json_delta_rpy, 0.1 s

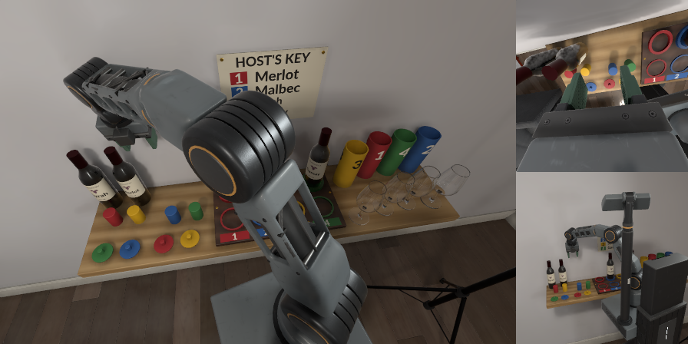R 530 255 271, 24 -7 -97, -24 -97 1, 54. Base. Camera 12 139 686, 59 -23 -77, -36 -93 0

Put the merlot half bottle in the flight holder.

{"arm": {"position": {"x": 4.4, "y": 21.1, "z": -2.0}, "rotation": {"roll": 0.0, "pitch": 0.0, "yaw": 0.3}}}
